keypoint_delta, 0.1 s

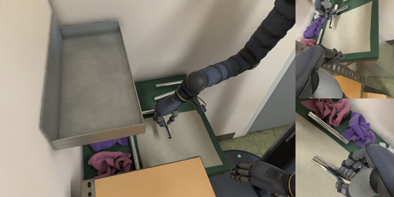R 70 750 505, 0 100 0, -97 0 -23, 13, tips 15 34 123, 21 62 125, 4 62 124, -13 61 121, -28 60 109. L 320 675 235, 0 100 0, 69 0 -73, 96, tips 15 12 123, 21 -106 124, 4 -106 125, -13 -107 122, -28 -104 102. Camera 818, 0 76 64, 100 1 0

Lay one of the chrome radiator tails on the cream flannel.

R513499478487500497512500503t499510497i500493498m500497499r501498499l500501500 L500500500
